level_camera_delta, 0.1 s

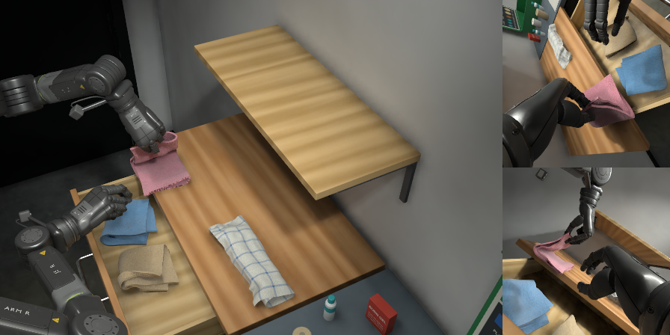R -308 934 886, 52 66 55, 45 -75 49, 22, tips 15 28 124, 23 65 125, 6 66 125, -10 40 66, -21 39 60. L -255 892 1046, 14 88 45, -57 -30 76, 3, tips 15 -31 126, 24 -49 125, 8 -49 126, -10 -43 56, -22 -42 51. Base. Camera 1771, 0 68 73, 100 1 0

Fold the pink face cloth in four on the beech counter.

R499499496500499500501t500500500i500501500m500500500r500500500l500500500 L504507488509500504497t501476493i498506498m498509495r500500500l500500500
